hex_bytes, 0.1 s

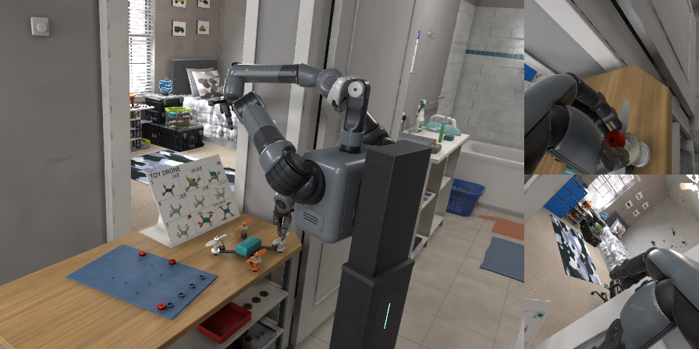R -108 357 1726, 11 90 41, -30 -37 88, 96, tips 17 -13 122, 29 106 123, 6 107 125, -18 107 121. L 143 743 1506, -2 100 2, 2 2 -100, 21, tips 17 -27 124, 25 -64 125, 6 -65 125, -14 -43 56. Base. Camera 828, 3 32 95, 100 -8 0

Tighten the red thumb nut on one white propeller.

8008008008008008000008008008008008008008008008008008008008018008047F67F6721BD38008008008017E4800800800800800800800800800800
